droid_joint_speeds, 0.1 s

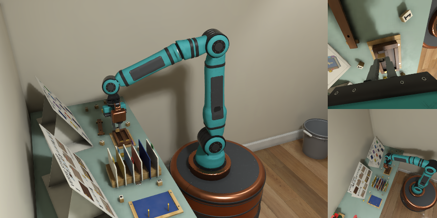R joints 13 -2 115 12 70 -104, 598 -84 63, 1 20 -98, -100 8 1, 19. Camera 983 1247 960, -38 -78 -50, -90 44 -1

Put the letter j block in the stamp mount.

[0.01, 0.01, 0.02, 0.00, -0.03, -0.02, 1.00]
